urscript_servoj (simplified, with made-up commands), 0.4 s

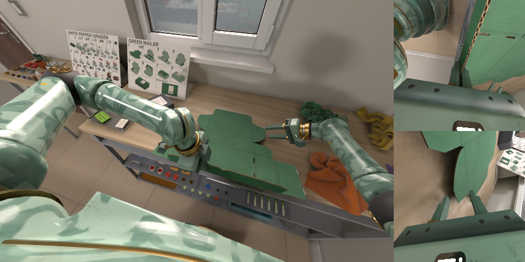R joints 54 28 -44 47 122 -76 25, 612 -195 47, 24 75 -61, 11 61 79, 48. L joints 86 39 -99 135 89 -76 30, 312 53 136, 6 -35 -93, 100 -1 7, 3. Torso joints 383. Base. Head 17 52. Camera 123 22 563, 59 18 -78, 29 -96 0
right: servoj([0.9396, 0.4808, -0.7699, 0.8156, 2.1374, -1.3274, 0.4366])
right: rq_move(145)
left: servoj([1.4945, 0.6725, -1.7310, 2.3524, 1.5530, -1.3332, 0.5172])
left: rq_move(249)
set_torso([0.383])
set_base([0.000, 0.000, 0.0000])
set_head([0.2993, 0.8993])

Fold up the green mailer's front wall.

right: servoj([0.9372, 0.4693, -0.7675, 0.7952, 2.1323, -1.3212, 0.4189])
left: servoj([1.4944, 0.6717, -1.7308, 2.3499, 1.5560, -1.3334, 0.5135])
left: rq_move(255)
set_head([0.2964, 0.8987])
